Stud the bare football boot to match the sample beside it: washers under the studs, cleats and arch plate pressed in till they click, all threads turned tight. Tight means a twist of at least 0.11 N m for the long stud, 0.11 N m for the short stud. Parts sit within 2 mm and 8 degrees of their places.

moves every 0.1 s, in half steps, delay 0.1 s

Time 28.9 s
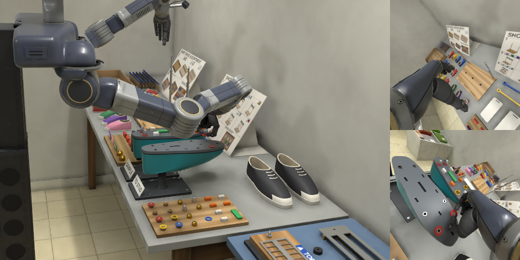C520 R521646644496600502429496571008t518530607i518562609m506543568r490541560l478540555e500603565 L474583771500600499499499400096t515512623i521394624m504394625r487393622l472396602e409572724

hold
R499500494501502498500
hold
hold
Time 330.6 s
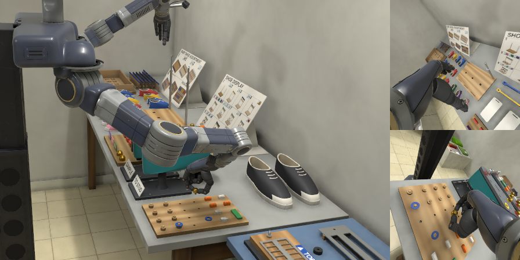C520 R513669581496600502417495555005t518533606i518560608m506545563r490543556l478542551e489604512 L474582771500600499499499400096t515512623i521394624m504394625r487393622l472396602e409571724

R500426579500514500500e529470535
R500424579502514501500e526470536
R500430583503514500500e527472544
R498442589501514498500e529474555
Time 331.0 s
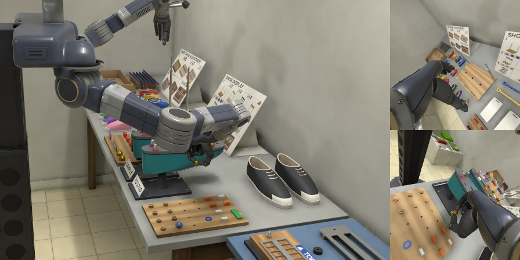C520 R513653599496600503423495564005t518533606i518560608m506545563r490543556l478542551e495598519 L474582771500600499499499400096t515512623i521394624m504394625r487393622l472396602e409571724

R499458595500510500500e528478567
R499476595e526486577
R499490580
R501498557
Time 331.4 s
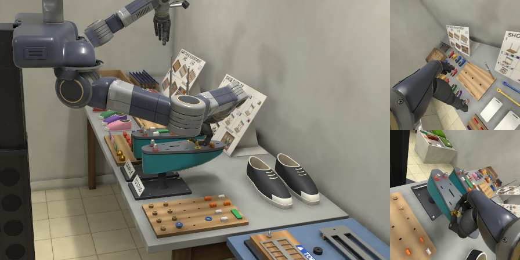C520 R513645620496600503427495568005t518533606i518560608m506545563r490543556l478542551e501593533 L474583771500600499499499400096t515512623i521394624m504394625r487393622l472396602e409571724

R500500532
R497500510
hold
hold
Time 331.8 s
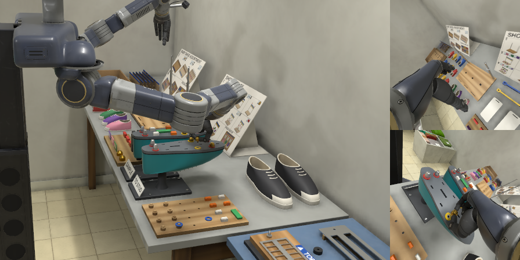C520 R513645626496600503427495568005t518533606i518560608m506545563r490543556l478542551e502593541 L474583771500600499499499400096t515512623i521394624m504394625r487393622l472396602e409571724

hold
hold
hold
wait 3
R501514496
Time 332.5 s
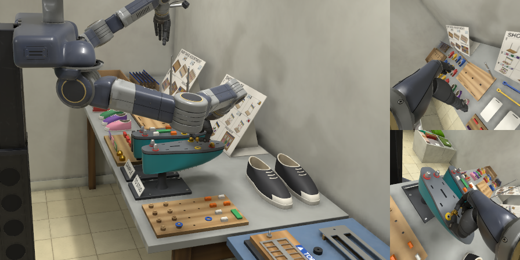C520 R513645626496600503427495568005t518533606i518560608m506545563r490543556l478542551e502593541 L474583771500600499499499400096t515512623i521394624m504394625r487393622l472396602e409571724

R502528494498500499500
R501524496498498499500
R500512497500492500500
R498504499500480500500
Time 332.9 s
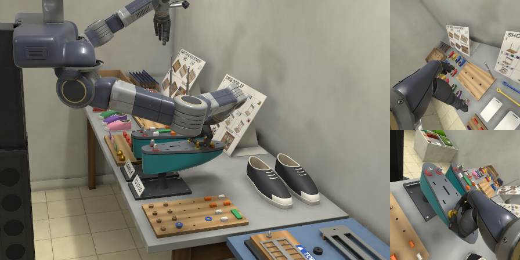C520 R514650626496600502426496567005t518533606i518560608m506545563r490543556l478542551e502595542 L474583771500600499499499400096t515512623i521394624m504394625r487393622l472396602e409571724

R497500498500472500500e505492538
R497500498500466500500
R497500498500464500500
R497500498500464500500
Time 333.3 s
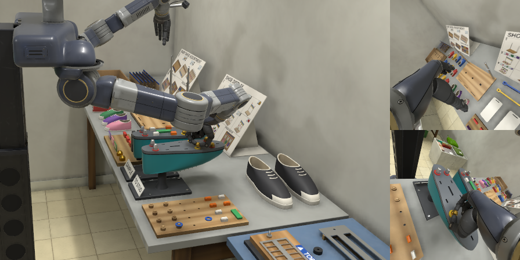C520 R514650626496600502413496549005t518533606i518560608m506545563r490543556l478542551e503594548 L474583771500600499499499400096t515512623i521394624m504394625r487393622l472396602e409571724

R497500498498464499500
R497502498498470499500
R497502498500476500500
R498502496500486500500
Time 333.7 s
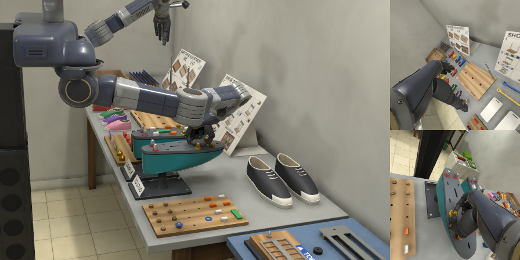C520 R513651626496600500404496527005t518533606i518560608m506545563r490543556l478542551e503594557 L474583771500600499499499400096t515512623i521394624m504394625r487393622l472396602e409571724

R500502497
hold
hold
R498498496503530500500e504500463
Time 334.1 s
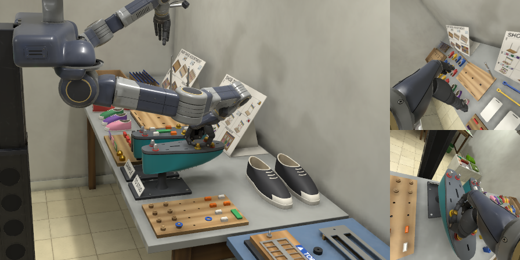C520 R513651626496600500403496523005t518533606i518560608m506545563r490543556l478542551e503594560 L474582771500600499499499400096t515512623i521394624m504394625r487393622l472396602e409571724

R499498494503562500500
R500498493503588502500e496516396
R501498496502604501500
R499498494502610501500e478502386
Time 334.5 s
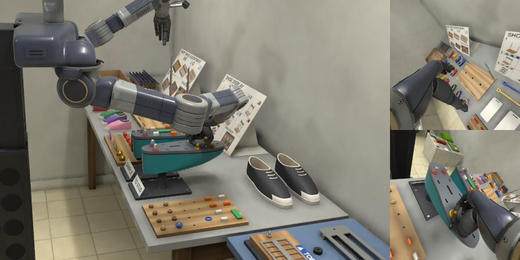C520 R514651626496600503426495567005t517533606i518560608m506545563r490543556l478542551e502595545 L474583771500600499499499400096t515512623i521394624m504394625r487393622l472396602e409571724

R499498494503608500500
R498498496503590500500e484460432
R498498496503570500500
R498498496500560500500e498434482
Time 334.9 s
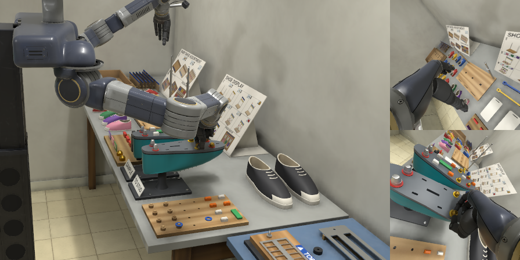C520 R514651625500600505488495599005t517533606i518560608m506545563r490543556l478542551e498591525 L474582771500600499499499400096t515512623i521394624m504394625r487393622l472396602e409571724

R500498497500558500500
R498498499500554500500e504410518
R497498498501550498500
R497498498502548501500t501507496
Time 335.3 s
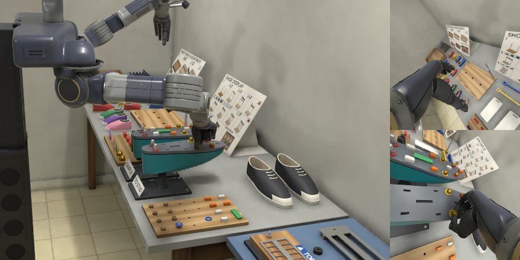C520 R514651625502600504529495596005t517533606i518560608m506545563r490543556l478542551e498575524 L474582771500600499499499400096t515512623i521394624m504394625r487393622l472396602e409571724

R497498498502546501500
R497498498500548500500t501508496e507524510
R497500498500562500500
R497498498500582500500e518548547
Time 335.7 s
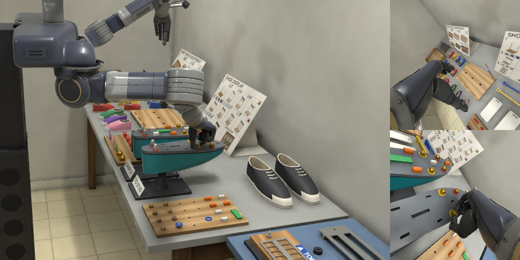C520 R514651624503600503561495579005t517533606i518560608m506545563r490543556l478542551e499572527 L474582771500600499498499400096t515512623i521394624m504394625r487393622l472396602e409571724

R497498498501598498500e522542580
R498498499501610498500
R498498499500616500500e513540623
R498498499500616500500
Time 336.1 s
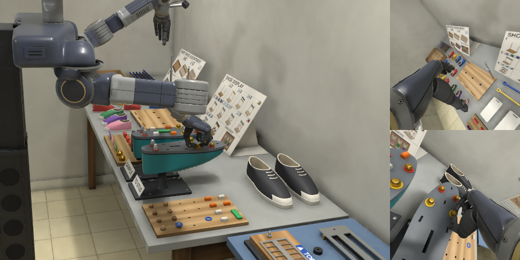C520 R514651624505600502598495517005t516532607i518559608m506545563r490543556l478542551e503582541 L474582771500600499499499400096t515512623i521394624m504394625r487393622l472396602e409571724

R497500500498606499500e495532607
R497500498497586500500e490506589
R497500498499560502500e493480559
R498500499499532502500
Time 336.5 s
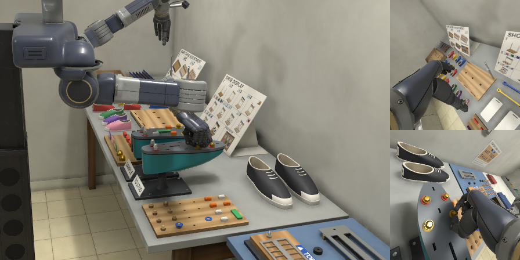C520 R513651624505600498586494449005t515532607i518559608m506545563r490543556l478542551e503587563 L474583771500600499499499400096t515512623i521394624m504394625r487393622l472396602e409571724

hold
hold
hold
R500498497499494502500t502505497i501494497
R500498497499484502500t500501500i500499500
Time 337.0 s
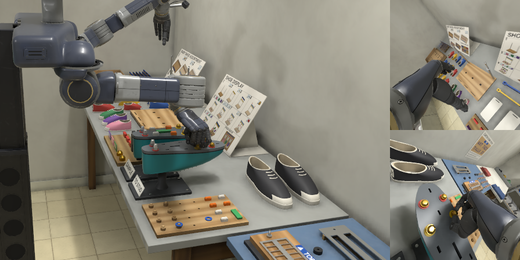C520 R513651624505600497581494442005t515532607i518559608m506545563r490543556l478542551e502585567 L474582771500600499499499400096t515512623i521394624m504394625r487393622l472396602e409571724

R501500498500464500500t500499500i500501500
R501500498500440500500t500497500i500502500e509476450
R502500497499414502500t500495501i500503499
R501500496499396502500t500497500e504460397
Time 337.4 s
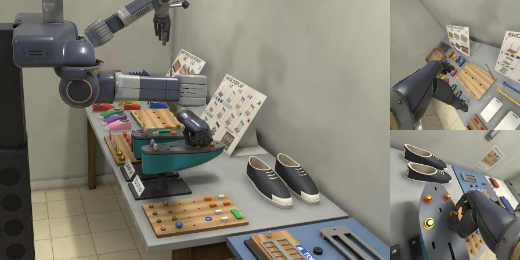C520 R514651625506600499594494466007t515531607i518561609m506545563r490543556l478542551e503582561 L474583771500600499499499400096t515512623i521394624m504394625r487393622l472396602e409571724

R501500496499388502500t500498500
R498498496500388500500e485466386
R497498498502396501500t501501499i500502500m500499504r500499502l500499502
R498500499500404503500m500500506r500499504l501498503e478456430
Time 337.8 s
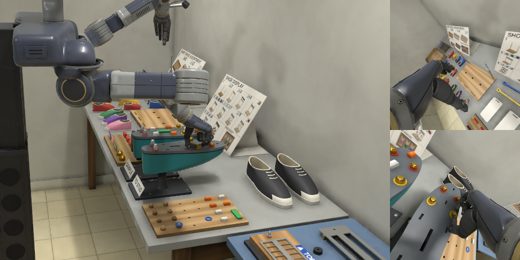C520 R514651625505600502589495544012t516527607i518564608m506545563r490543556l478542551e503575539 L474583771500600499499499400096t515512623i521394624m504394625r487393622l472396602e409571724

R500498500502420501500m500500506r500497505l501498505e482444467
R501496498503442500500t501501500m500500506r500499506
R500498500503456500500m500499505
R500498500502462501500m500499504r500501503l500500502
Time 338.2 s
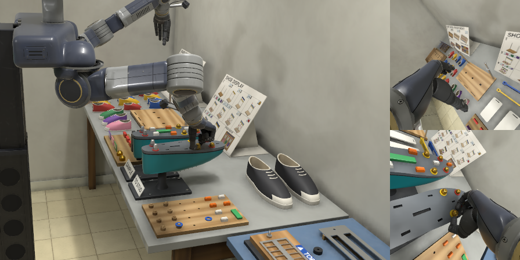C520 R514651625503600504549495587011t516529606i518565608m506544570r490540561l479539556e499564530 L474582771500600499499499400096t515512623i521394624m504394625r487393622l472396602e409571724

R503498500502466501500r500500502e501514491
R503498500501464498500r500500502l500500502e506570465
R498500499500458500500l500500502e506612457
R497498498500446500500r500500501e500638466 Le506500499
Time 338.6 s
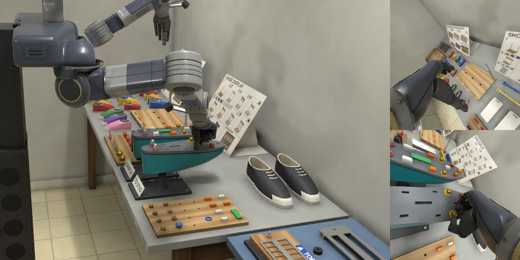C520 R514651625502600505524495597011t517529607i518565608m506543574r490540565l478539558e498566528 L474583771500600499499499400096t515512623i521394624m504394625r487393622l472396602e409571724

R497498498500436500500i500499500e495642487
R498500499500432500500e497624522
R497500500500418500500
R496502499498400499500
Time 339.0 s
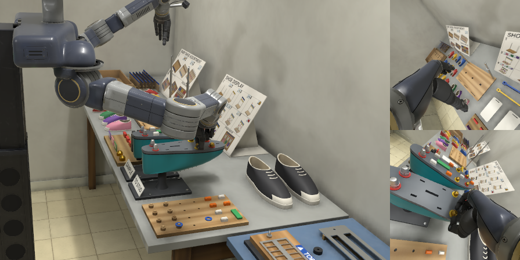C520 R514651625499600505480495598010t517529607i518565608m506543574r490540566l478539559e498594525 L474582771500600500499499400096t515512623i521394624m504394625r487393622l472396602e409571724

R494500501498390499500
R494500501500390500500e523482627
R496496499500404500500e516466619
R498496499500424497500
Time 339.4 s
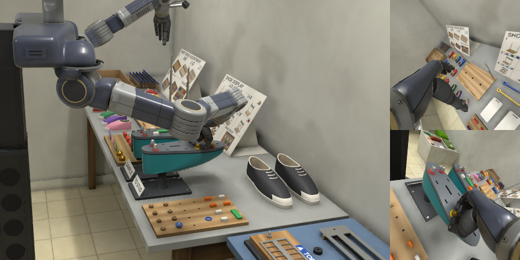C520 R513651626495600504417494556010t517529607i518565608m506543574r490540566l478539559e502598546 L474583771500600500499500400096t515512623i521394624m504394625r487393622l472396602e409571724

R497496498500454497500
R498498496498482499500
R501498496498496499500
hold
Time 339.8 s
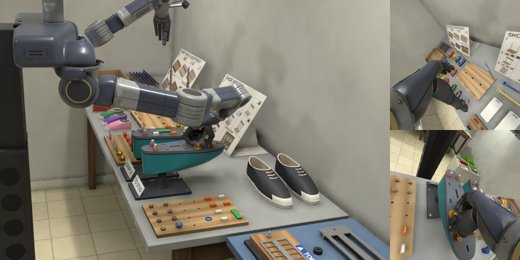C520 R513651626494600502403494522010t517529607i518565608m506543574r490540566l478539559e503594559 L474583771500600499499499400096t515512623i521394624m504394625r487393622l472396602e409571724

hold
hold
Rt500505500i500495500
R497500498500502500500
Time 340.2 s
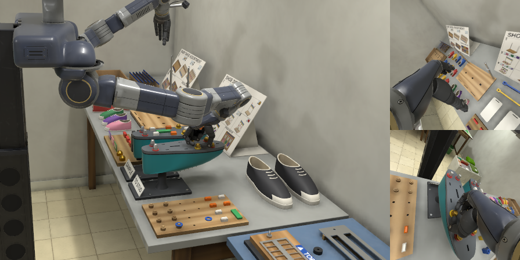C520 R513651626495600501402495521010t517529607i518565608m506543574r490540566l478539559e503594559 L474583771500600499499499400096t515512623i521394624m504394625r487393622l472396602e409571724

R498500496500504500500i500495500
R498498496500508500500t500498499i500499499
R498498496500512500500t501502498i501496498m500500499r500500499l501500499
R498500496500520500500t501506496i501493496m500500497r500500497l501500497e501500478
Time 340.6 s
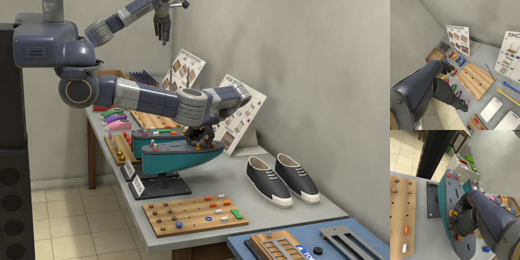C520 R513651626495600501403495525006t517531607i518561608m506543574r490540566l478539559e503594558 L474583771500600499499499400096t515512623i521394624m504394625r487393622l472396602e409571724

R500500497501538498500t502509496i502492496
R501498496501560498500m500500497r500500497
R499498494500584500500t501509496i501491496m500500497r500500497l500500498e491512403
R499500494502602501500i501491496m500500497l500500498
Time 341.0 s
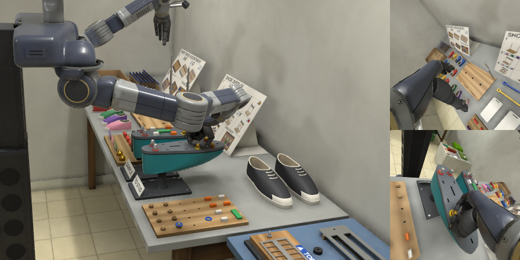C520 R514651626496600503414496551005t517532606i519560607m507544571r490540563l479539557e503596548 L474583771500600499499499400096t515512623i521394624m504394625r487393622l472396602e409571724

R499500494502606501500m500500497r500500497l501501498e478498396
R499500494503602500500m500500497r500500497l501501498
R498498496501586498500e487452442
R497500498500566500500m500500497r500501498l500500498e497440470
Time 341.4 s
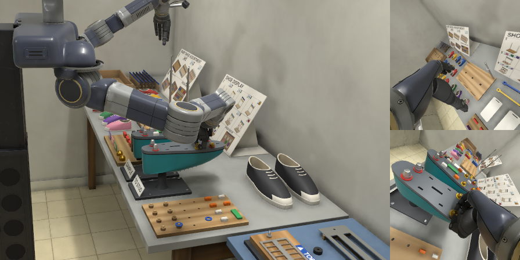C520 R514651625499600505473495596004t517533606i518560608m507544567r491540559l479540554e498595526 L474582771500600499499499400096t515512623i521394624m504394625r487393622l472396602e409571724

R497500498500554500500
R497500498500552500500e503432502
R497500498500552500500m500501498r499501499l500501499e506416519
R497500498501550498500
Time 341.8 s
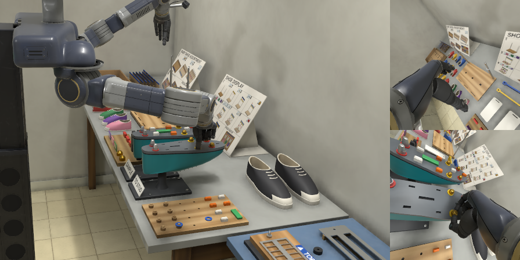C520 R514651625501600505518495598004t517533606i518560608m507544564r491541558l479540552e498581522 L474582771500600499499499400096t515512623i521394624m504394625r487393622l472396602e409571724

R497500498501548498500
R497500498500548500500r500501499l500501499e506510516
R497500498500548500500
R496500499500562500500
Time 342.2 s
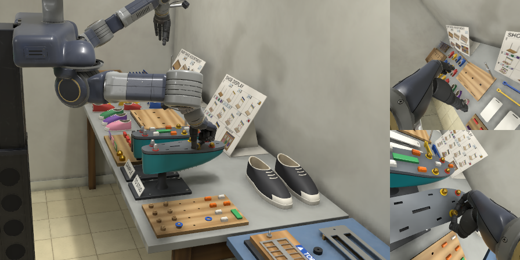C520 R514651625502600505552495585005t517533606i518560608m507545563r490542557l479541551e499574525 L474583771500600499499499400096t515512623i521394624m504394625r487393622l472396602e409571724

R496500499498584499500e521550557
R496500499498602499500e524542591
R497500500498610499500e521536616
R497500500498612499500
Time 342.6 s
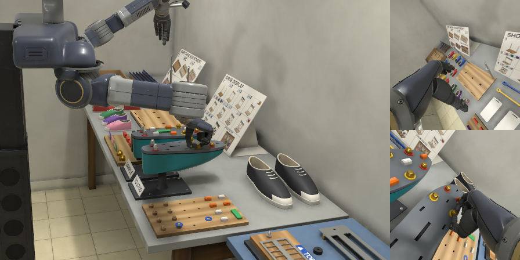C520 R514651624504600503591495542005t517533606i518560608m507545563r490542556l478542551e502583536 L474582771500600500499500400096t515512623i521394624m504394625r487393622l472396602e409571724

R497500500498612499500e501536619
R498500499498602499500e493520610
R498500499498582499500e490492589
R498500499498556499500e492474563
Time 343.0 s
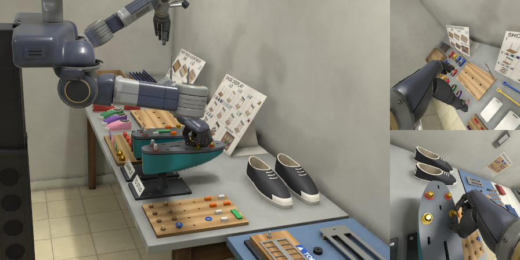C520 R513651624505600499593495464005t516533606i518560608m507545563r490542556l478542551e503589559 L474582771500600499499499400096t515512623i521394624m504394625r487393622l472396602e409571724

R500500500497526500500
R501500498499508502500
hold
hold
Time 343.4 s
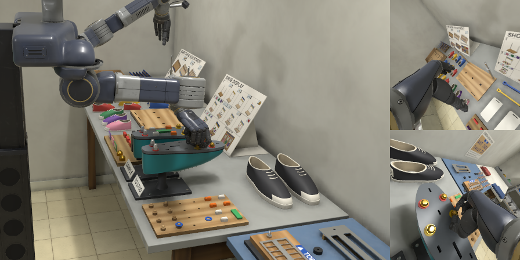C520 R513651624504600498581495441005t516533606i518560608m507545563r490542556l478542551e502586567 L474582771500600499499499400096t515512623i521394624m504394625r487393622l472396602e409571724

R501500498498494499500t502505498i501495497
R501500498498484499500t500501500i500499500
R501500498500462500500t500498500i500501500
R503500500499438502500t500497501i500502500e508476454
